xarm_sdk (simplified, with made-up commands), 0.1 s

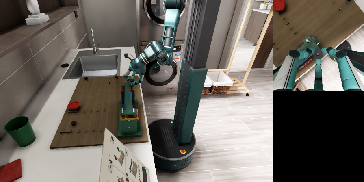R 370 276 184, 31 -27 -91, -91 -35 -20, 18, tips 0 -19 152, 15 9 152, -14 8 151. Base. Camera 410 1110 672, -6 -83 -56, -100 9 -2
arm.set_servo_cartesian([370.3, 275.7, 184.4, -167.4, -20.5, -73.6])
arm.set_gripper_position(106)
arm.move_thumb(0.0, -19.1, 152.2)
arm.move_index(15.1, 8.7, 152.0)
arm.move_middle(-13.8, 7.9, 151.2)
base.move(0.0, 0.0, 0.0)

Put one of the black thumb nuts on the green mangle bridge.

arm.set_servo_cartesian([370.3, 275.8, 179.3, -167.4, -20.4, -73.5])
arm.set_gripper_position(18)
arm.move_thumb(1.0, -7.2, 146.2)
arm.move_index(6.7, -1.5, 146.9)
arm.move_middle(-11.4, 0.7, 149.2)
